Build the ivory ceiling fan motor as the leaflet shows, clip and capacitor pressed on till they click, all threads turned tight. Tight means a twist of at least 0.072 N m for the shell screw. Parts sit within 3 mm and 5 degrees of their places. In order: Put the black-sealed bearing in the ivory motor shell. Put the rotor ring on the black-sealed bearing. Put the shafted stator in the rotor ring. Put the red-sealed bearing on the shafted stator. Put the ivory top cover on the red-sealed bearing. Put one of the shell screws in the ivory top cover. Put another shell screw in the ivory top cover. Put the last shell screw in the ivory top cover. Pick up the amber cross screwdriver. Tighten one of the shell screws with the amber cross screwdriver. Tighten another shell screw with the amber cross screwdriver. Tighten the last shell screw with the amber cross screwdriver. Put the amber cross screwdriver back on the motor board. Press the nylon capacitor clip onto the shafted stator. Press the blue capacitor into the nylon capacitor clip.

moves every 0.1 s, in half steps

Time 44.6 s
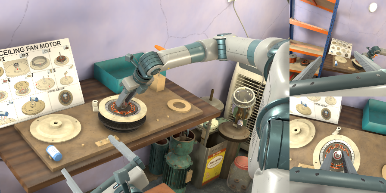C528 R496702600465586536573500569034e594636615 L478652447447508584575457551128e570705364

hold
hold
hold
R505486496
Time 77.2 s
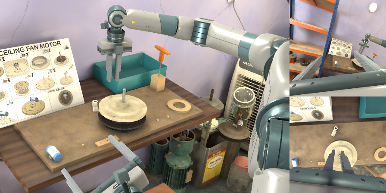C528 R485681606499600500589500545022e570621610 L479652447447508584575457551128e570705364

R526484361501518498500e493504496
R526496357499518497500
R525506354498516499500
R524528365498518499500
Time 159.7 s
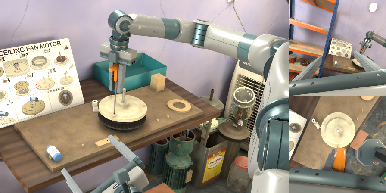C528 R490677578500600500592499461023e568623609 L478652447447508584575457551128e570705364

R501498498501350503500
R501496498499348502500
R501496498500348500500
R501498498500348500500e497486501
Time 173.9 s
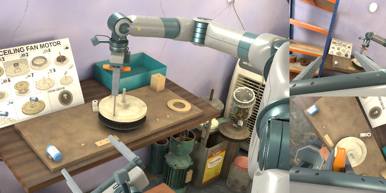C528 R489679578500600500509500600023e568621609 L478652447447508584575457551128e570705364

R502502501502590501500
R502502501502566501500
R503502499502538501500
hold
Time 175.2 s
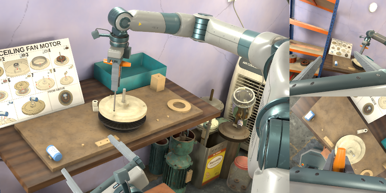C528 R489673579500600500508500600023e568616610 L478652447447508584575457551128e570705364

R493470550498370499500e504474505
R490480562498374499500
R491486569500374500500
R493492573502376501500
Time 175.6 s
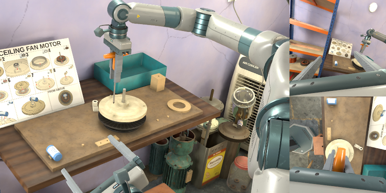C528 R487670588500600499440501580023e569612610 L478652447447508584575457551128e570705364

R492494575502374501500
R492496575502376501500
R492496575502374501500
R492496575502374501500
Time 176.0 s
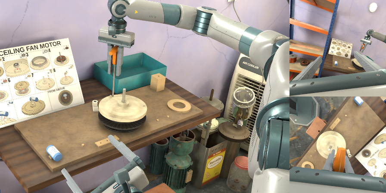C528 R486669600500600500403500523023e570611611 L478652447447508584575457551128e570705364

R492496570500374500500
R494496564500372500500
R496498553500368500500
R497498543502364501500
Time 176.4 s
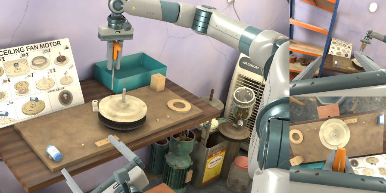C528 R485669611500600499411500454023e569610611 L478652447447508584575457551128e570705364

R498498529502380501500
R500496516502420501500
hold
hold
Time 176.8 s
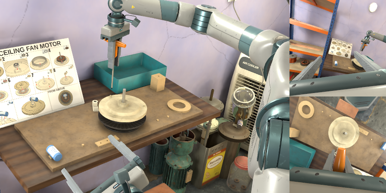C528 R484669615500600500445500416023e569609611 L478652447447508584575457551128e570705364

hold
hold
R501518498
R499538497
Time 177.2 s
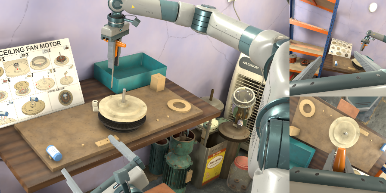C528 R484670615500600500448500415023e569610611 L478652447447508584575457551128e570705364

R499546497
R501538498
R501526498
R504520498500508500500
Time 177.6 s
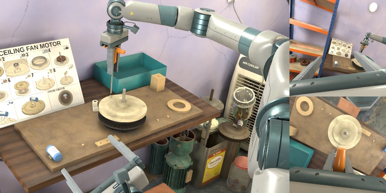C528 R484677615500600500448500415023e569613611 L478652448447508584575457551128e570705364

R502514497500546500500
R502506497500590500500
R500502496500626500500
R499502497500642500500
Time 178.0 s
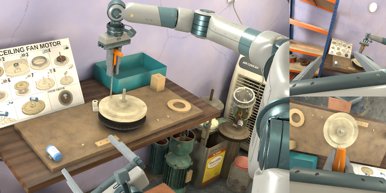C528 R484678615500600500420500440023e569614610 L479652447447508584575457551128e570705364

R499502497500648500500e495502497
R499502497500648500500
R499502497500648500500
R498502499500650500500
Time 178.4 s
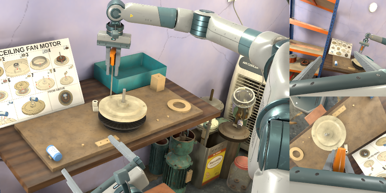C528 R483678615500600500402500518023e568614610 L479652447447508584575457551128e570705364

R498502499499650502500
R498502499499650502500
R500502500499650502500
R500502500499650502500
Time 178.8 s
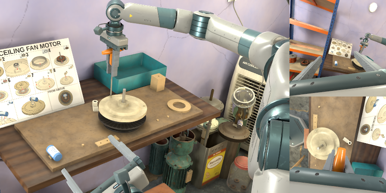C528 R483678615500600500439500579023e568615610 L479652447447508584575457551128e570705364

R500502500500650500500
R500502500500650500500
R502502501500650500500
R502502501501650503500
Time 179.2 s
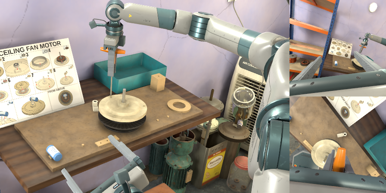C528 R483678616501600500527500596023e567616609 L479652447447508584575457551128e570705364

R503502499501648503500
R503502499502648501500
R503502499500650500500
R503502499500650500500
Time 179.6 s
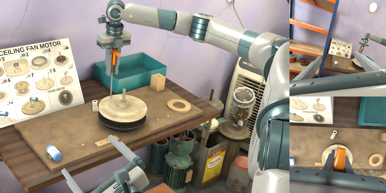C528 R483678616500600500584500554023e568618609 L479652447447508584575457551128e570705364

R504502500499650502500e502504501
R505502499502650501500
R504502498502650501500
R504502498500650500500
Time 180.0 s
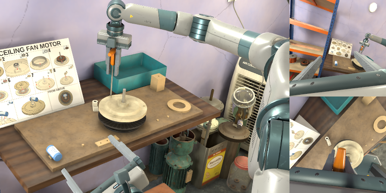C528 R484678616500600500593500464023e568618610 L479652447447508584575457551128e570705364

R504502498500650500500
R504500498500642500500
R504492498500604500500
R504484498500550500500
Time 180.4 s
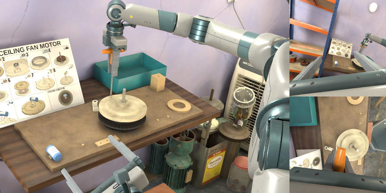C528 R484678616500600500548500412023e568620609 L478652447447508584575457551128e570705364

R503482499499476502500
R501484498500414500500
R500492500500372500500
R498496499500356500500
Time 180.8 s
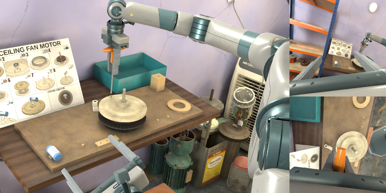C528 R484676616500600500567500426023e568618610 L479652447447508584575457551128e570705364

R497496501500350500500
R498496499501348503500
R499496497501348503500
R499496497499348502500
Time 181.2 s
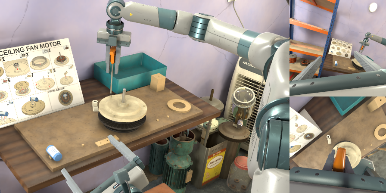C528 R483676616500600500600500500023e568617610 L478652447447508584575457551128e570705364

R499496497500348500500
R499498497500348500500
R500498496502346501500
R500496496500346500500
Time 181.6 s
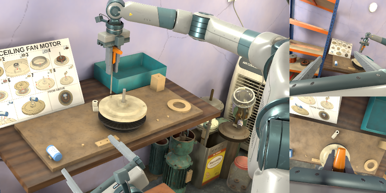C528 R483676616500600500573500568023e568616610 L478652447447508584575457551128e570705364

R500496496500346500500
R500496496500348500500
R501498494500348500500
R503496495499348502500
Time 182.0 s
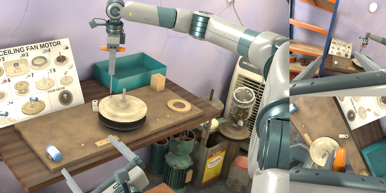C528 R483676616500600500486500599023e568615610 L478652447447508584575457551128e570705364

R505496496500348500500
R505496496500346500500
R505498496500346500500
R505498496500346500500
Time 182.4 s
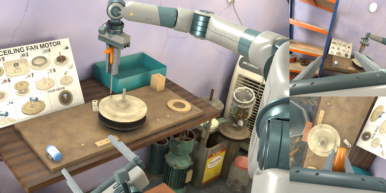C528 R483676615500600500422500563023e569614610 L479652447447508584575457551128e570705364

R504498498500348500500
R504496498500356500500
R504496498500394500500
hold
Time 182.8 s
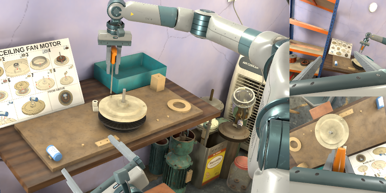C528 R484676615500600500401500485023e569614610 L478652447447508584575457551128e570705364

hold
hold
R501496498500498500500
hold
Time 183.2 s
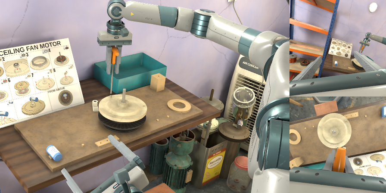C528 R484676615500600500405500468023e569613610 L478652447447508584575457551128e570705364

hold
hold
R502508497
R502516497500506500500
R501516498500546500500
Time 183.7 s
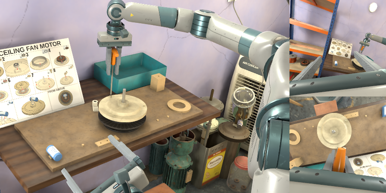C528 R484678615500600500405500470023e569614610 L479652447447508584575457551128e570705364

R501508498500592500500
R499504497500630500500e495502497
R498504499500646500500
R498504499500652500500
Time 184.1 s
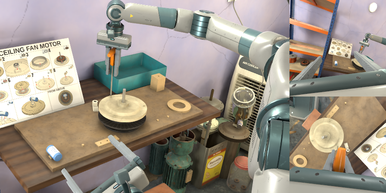C528 R483678615500600500407500537023e568614610 L479652447447508584575457551128e570705364

R500502500500654500500
R500502500500654500500
R502502501500654500500
R502502501500654500500
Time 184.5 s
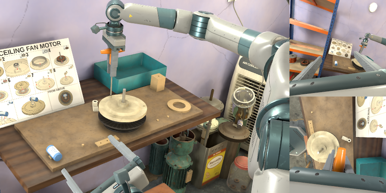C528 R483678615500600500467500594023e568615610 L478652447447508584575457551128e570705364

R502502501500654500500
R502502501500654500500
R503502502500654500500
R503502502500654500500
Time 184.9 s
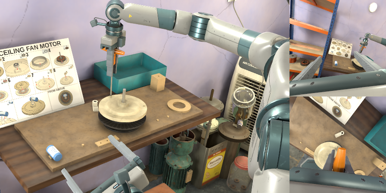C528 R483678616501600500550500587023e567616609 L479652447447508584575457551128e570705364

R504502500500654500500
R504502500502654501500
R505502499502654501500
R505502499502654501500
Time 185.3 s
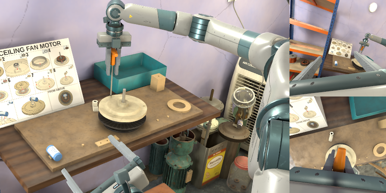C528 R483678616500600500598500519023e568618609 L479652447447508584575457551128e570705364

R505502499500654500500
R505502499499654502500
R504502498499654502500e500506500
R504502498500654500500
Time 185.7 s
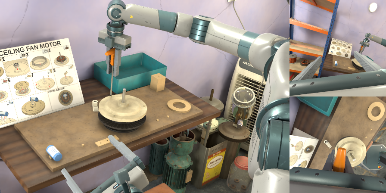C528 R484678616500600500579500439023e568619609 L479652447447508584575457551128e570705364

R504502498500646500500
R502494497500608500500
R504484498500554500500
R503482499500478500500
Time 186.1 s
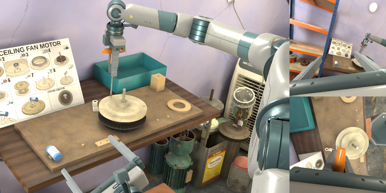C528 R484678616500600500536500407023e568620609 L478652447447508584575457551128e570705364

R502484501499414502500
R500492500500372500500
R500496500502354501500
R498496499502350501500
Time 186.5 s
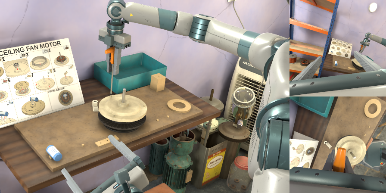C528 R484677616500600500586500450023e568618610 L479652447447508584575457551128e570705364

R498496499501348503500
R498496499500348500500
R499496497500348500500
R498496496500348500500
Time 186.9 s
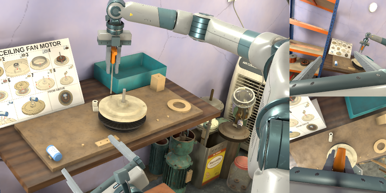C528 R483676616500600500595500532023e568617610 L479652447447508584575457551128e570705364

R498498496500348500500
R500498496500346500500
R500498496500346500500
R500496496499346502500
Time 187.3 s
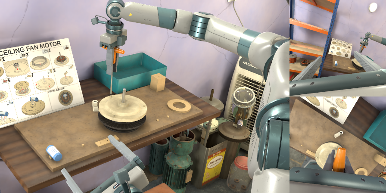C528 R483677616500600500538500593023e568616610 L478652447447508584575457551128e570705364

R500496496499348502500
R503496495500348500500
R503496495500348500500
R503496495500346500500
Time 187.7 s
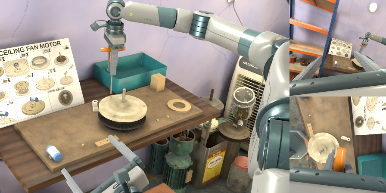C528 R483677615500600500455500589023e568615610 L478652447447508584575457551128e570705364

R505498496500346500500
R505498496500348500500
R507498497500348500500
R505496496500348500500
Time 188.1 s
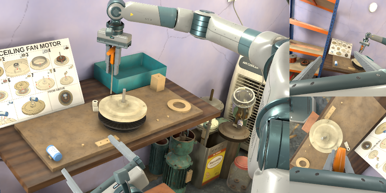C528 R484677615500600500403500525023e569614610 L478652447447508584575457551128e570705364

R504496498500354500500
R502496497500394500500
R502496497500440500500
hold
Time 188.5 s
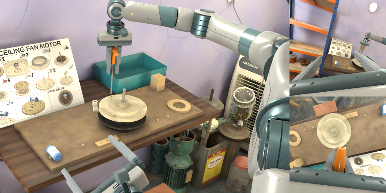C528 R484677615500600500405500469023e569614610 L478652447447508584575457551128e570705364

hold
hold
hold
R503506499
R503514499500506500500
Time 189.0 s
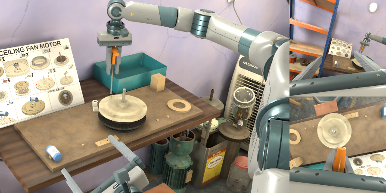C528 R484677615500600500405500468023e569614610 L478652447447508584575457551128e570705364

R501516498500546500500
R499508497500592500500
R498504499500630500500e489502495
R498504499500646500500
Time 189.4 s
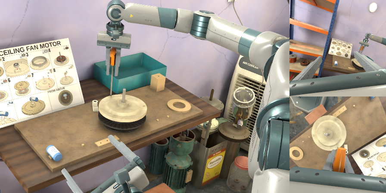C528 R484678615500600500400500506023e569615610 L479652447447508584575457551128e570705364

R497504501500652500500
R499502502500654500500
R499502502500654500500
R499502502502654501500
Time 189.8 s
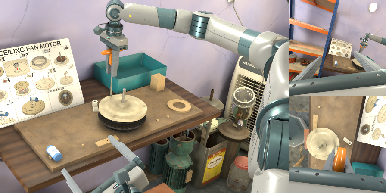C528 R483678615501600500447501585023e568615610 L478652447447508584575457551128e570705364

R501502503502654501500
R501502503502654501500
R502502504502654501500
R502502504502654501500
